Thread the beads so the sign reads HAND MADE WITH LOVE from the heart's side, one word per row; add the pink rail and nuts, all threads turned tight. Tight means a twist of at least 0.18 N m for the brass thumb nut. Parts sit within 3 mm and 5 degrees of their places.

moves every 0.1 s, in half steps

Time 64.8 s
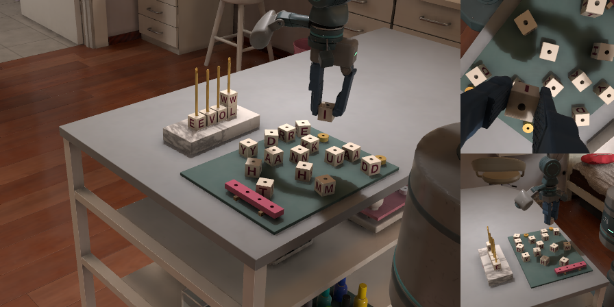C528 R546636550501600500408501540029e570491511

R415458571500516500500
R413468575500518502500
R413472575502518502500
R411476575502518502500
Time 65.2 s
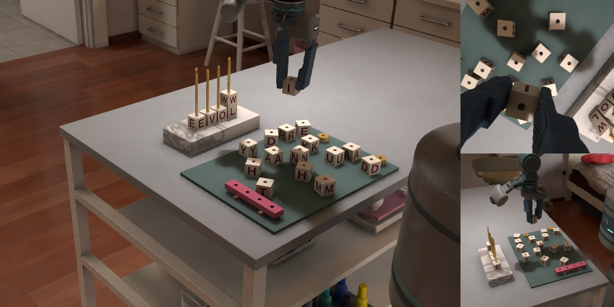C528 R529629565501600499414501552029e565496513

R411476575502516502500
R411476575502516500500
R411476575502518500500
R409478575502518502500
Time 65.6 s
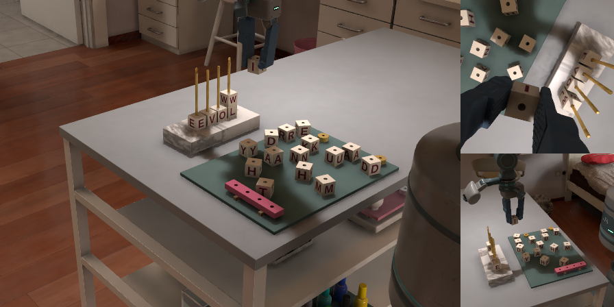C528 R511623580501600500422501562029e557505519

R411480575502518502500
R419484569502516502500
R429492561502514502500
R446502545502510502500
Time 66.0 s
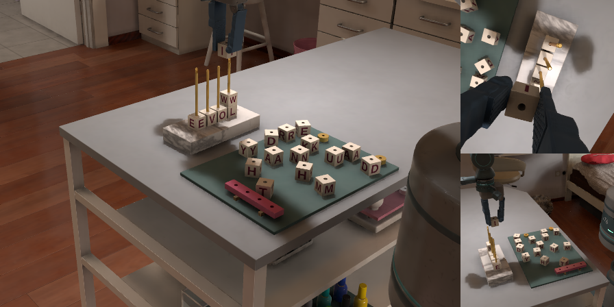C528 R496620593500600500429500570029e549519525

R464510530500506500500
R482510514
R492506506
hold
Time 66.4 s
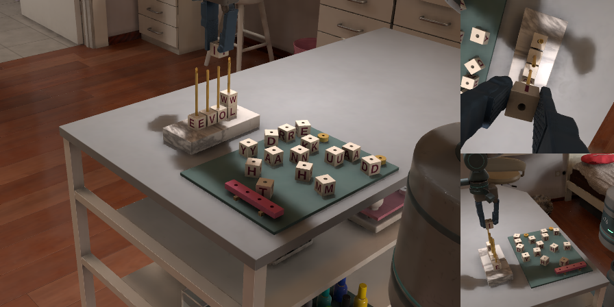C528 R493621596500600500430500572029e547526527

hold
R494516502
R494530504
R494538502
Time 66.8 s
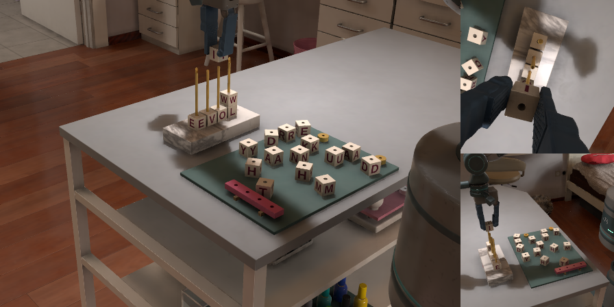C528 R493624596500600500430501572029e546528528

R496538502
R498544500
R498556502
R496576502
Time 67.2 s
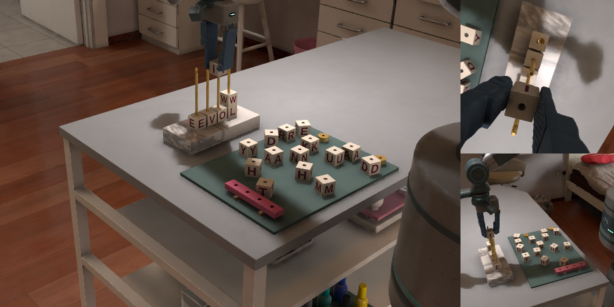C528 R493633596500600500430500572029e545531529

R496592502
R496588502
R498574502
R498552500
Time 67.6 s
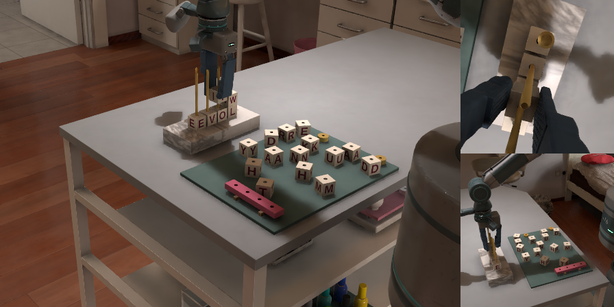C528 R493650596500600499430501572029e543541532

R498538500
R496520500
hold
R496506502500500500500
hold
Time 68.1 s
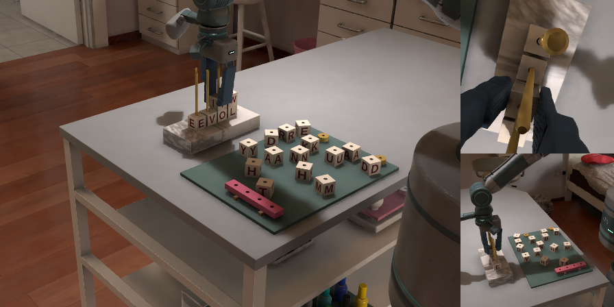C528 R493653596500600500430500572029e543543533

hold
R498504502500500500510
R498504500500500500507
hold
R496504500
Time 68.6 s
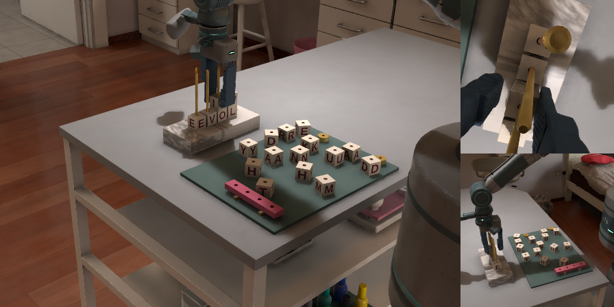C528 R493653596500600500430500572037e543543533

hold
hold
hold
hold
R496494504
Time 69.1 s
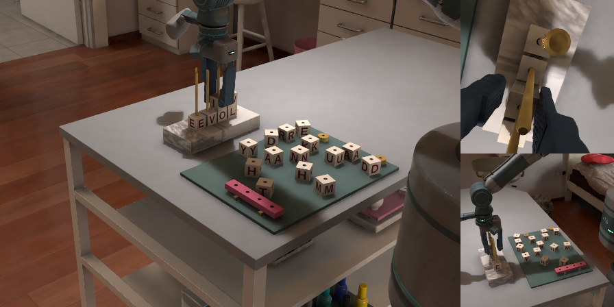C528 R493653596500600500430500572036e543543533

R494480504
R494450506
R494422502
R496404502
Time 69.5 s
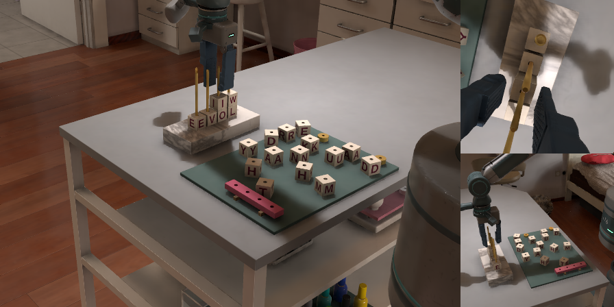C528 R493640596500600500430500572036e544538531

R496404500
R496420502
R498440498
R502462486500496498500
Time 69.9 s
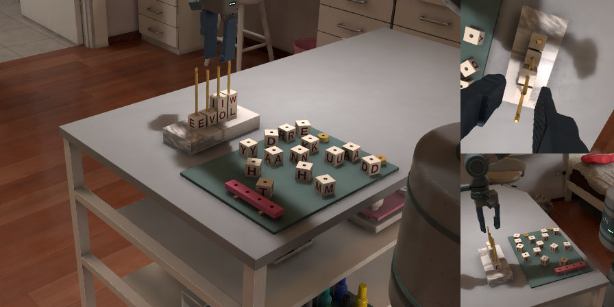C528 R493625595500600500430500572036e546528528

R508476468500492498500
R517494440500488500500
R525510418500484500500
R531522402498480498500
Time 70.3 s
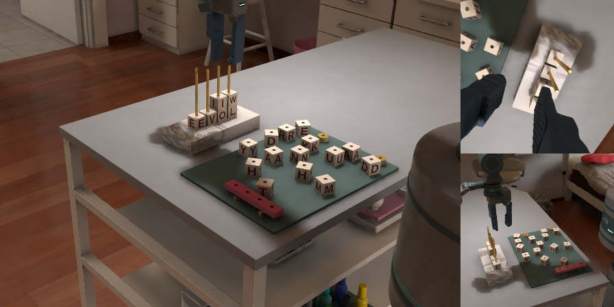C528 R498624582500600501424499564036e549516522

R533532396498478498500
R533538394498478498500
R533538396498480500500
R531540396498480500500
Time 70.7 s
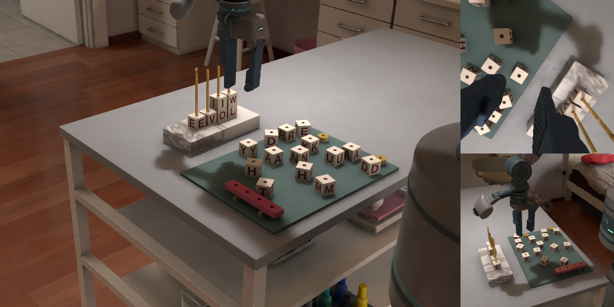C528 R505631561499600501415499552036e551504512

R533542398498478498500
R533548398498478498500
R531552400498480498500
R529558404498482500500
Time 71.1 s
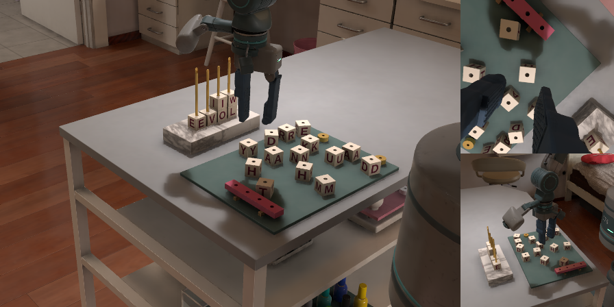C528 R512640540500600501408500538036e550499505

R527564410498482500500
R523572428498486498500
R517572446498488498500
R508560468
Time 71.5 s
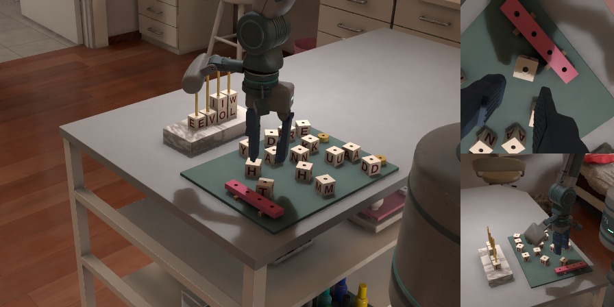C528 R517654526500600500404500529036e545503504

R502542486
R500524496500500500500
R498510500
hold
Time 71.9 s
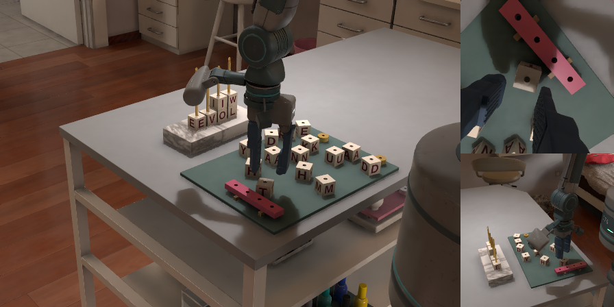C528 R518658525500600500404500529036e542506505

hold
hold
R496524500
R496542498
R496550498
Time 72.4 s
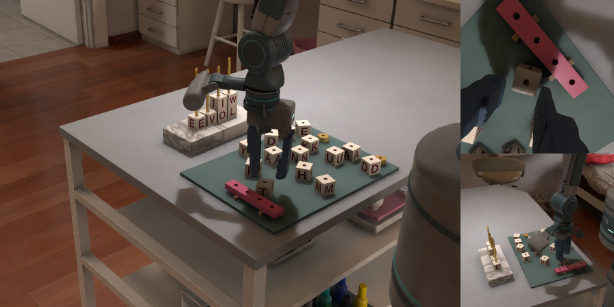C528 R518662525500600500404500529036e540509506

R496540500
R500526500
R504512500
hold
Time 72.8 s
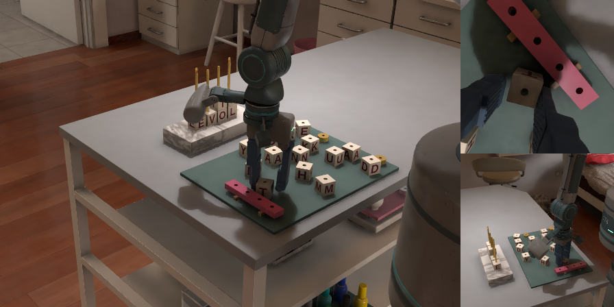C528 R518667525500600500404500529036e538513508

hold
hold
R496502500500500500489
hold
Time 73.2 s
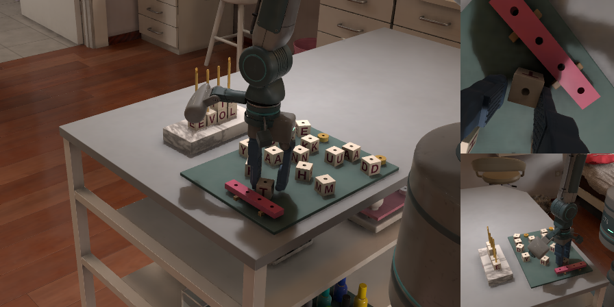C528 R518667525500600500404500529029e538513508

hold
hold
hold
R496504500500500500496
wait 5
R498478500
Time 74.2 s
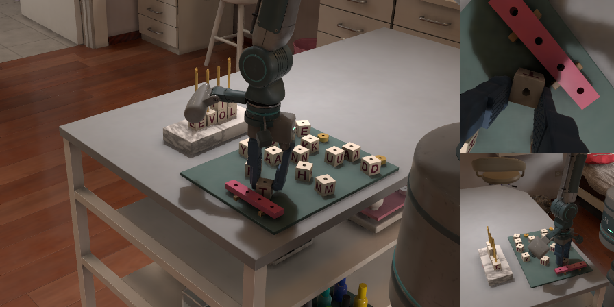C528 R518667525500600500404500529029e538513508

R496448502500496500500
R492420510500486500500
R490410520500474498500
R482412534500460498500
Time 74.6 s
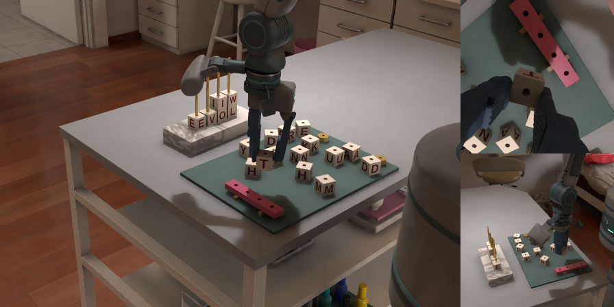C528 R517650527499600501401499516029e545502503

R478422544498446498500
R475440550498438498500
R473452552500438498500
R473464552500438500500
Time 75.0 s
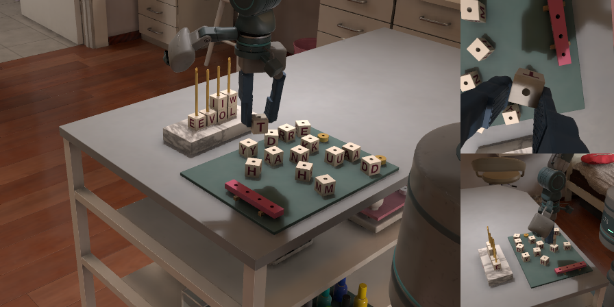C528 R512637537500600500404500473029e551497502

R473468550500436500500
R475474550500436500500
R475478550500438498500
R475482550500438498500
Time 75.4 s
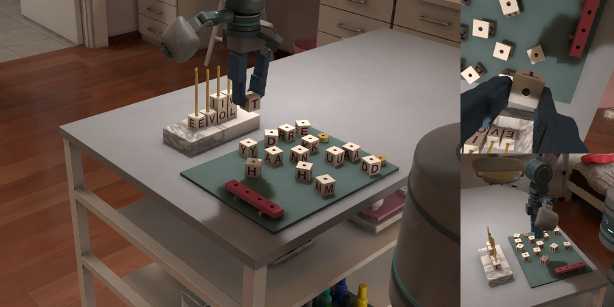C528 R508631547500600500425500434029e552498505

R473484552500438500500
R473484552500438500500
R475484552500438500500
R473484550502436500500
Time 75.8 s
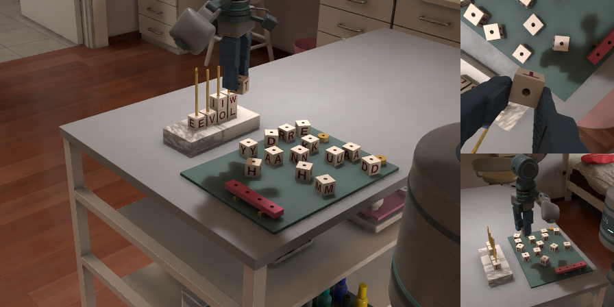C528 R503627558500600500462499408029e551501509

R473484550502436500500
R475486550500438498500
R475486552500438498500
R473488552500438500500
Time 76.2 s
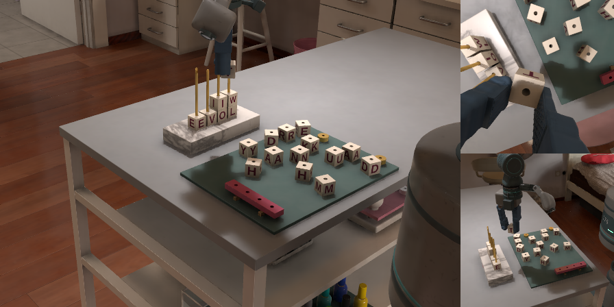C528 R498623568500600499506499400029e550506513

R473488552502438500500
R475488550502438500500
R475488550502438500500
R475494548500442498500
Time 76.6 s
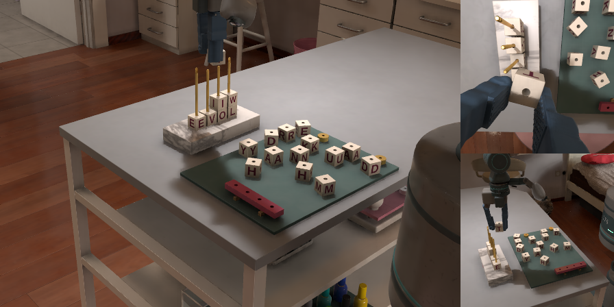C528 R494620578500600500549500413029e548511517

R478498542500448498500
R482506532502462500500
R488510522502474500500
hold
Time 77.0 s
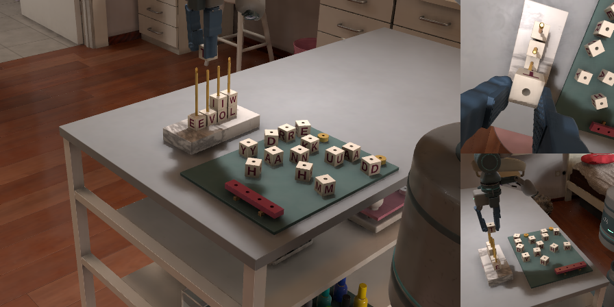C528 R491621583500600500569500428029e546517521

R494506504500496500500
hold
hold
R498516502
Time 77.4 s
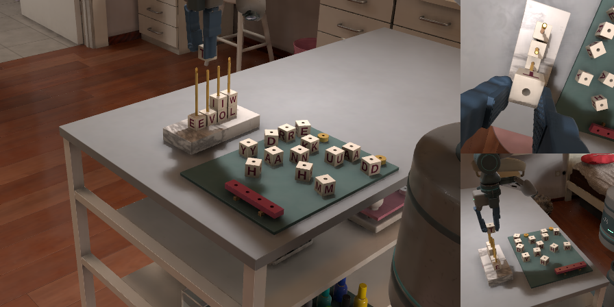C528 R491621583500600500569500428029e546518521

R498528504
R498538502
R496538502
R498546500
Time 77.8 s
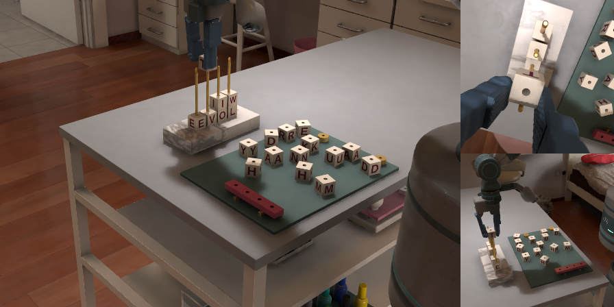C528 R491628584500600500569500428029e545521522

R498554502500498500500
R496574502
R496590502
R496590502
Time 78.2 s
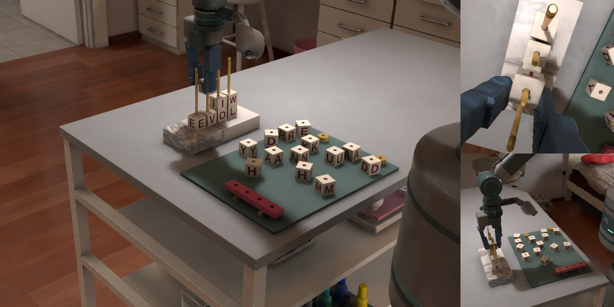C528 R491643584500600500570500429029e542528525

R498574502
R498552500
R498536500
R496520500
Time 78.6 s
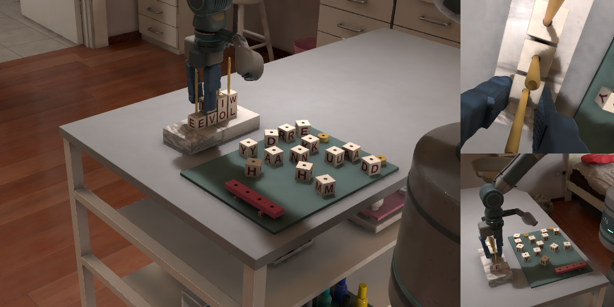C528 R491653584500600500570500429029e541534527

hold
hold
R496506500500500500510
R496506500500500500507
hold
